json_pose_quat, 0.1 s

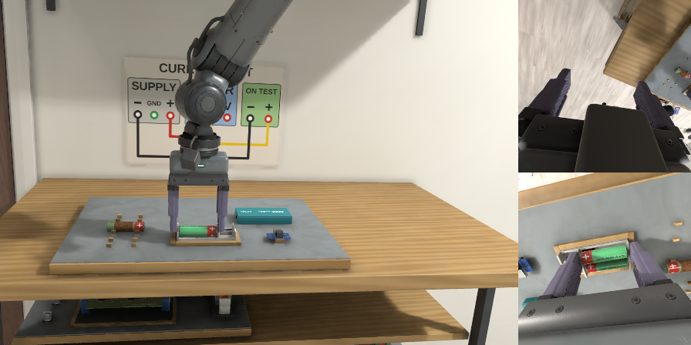R 257 -446 857, 0 0 -100, 27 96 0, 70. L 391 -34 1080, 0 0 -100, 0 -100 0, 94. Base. Camera -493 -211 1145, 88 -41 -24, -41 -91 6
{"right": {"position": [0.257, -0.446, 0.857], "rotation": [0.000, 0.134, 0.991, -0.001], "gripper": 0.070}, "left": {"position": [0.391, -0.034, 1.080], "rotation": [0.000, -1.000, 0.000, 0.000], "gripper": 0.094}, "base": [0.000, 0.000, 0.000]}

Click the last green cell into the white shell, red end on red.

{"right": {"position": [0.257, -0.446, 0.863], "rotation": [0.000, 0.134, 0.991, -0.002]}}
